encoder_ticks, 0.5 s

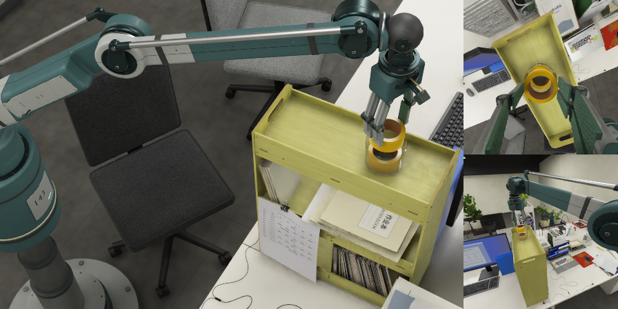R joints -8 57 79 0 90 -133, 1153 161 151, 0 0 -100, -62 -78 0, 83. Torso joints 384. Camera 1241 -1063 1583, -24 57 -79, 95 31 -7
1955,2698,2948,2048,3074,532,83,384

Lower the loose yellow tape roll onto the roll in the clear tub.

1955,2690,2967,2047,3071,533,73,384
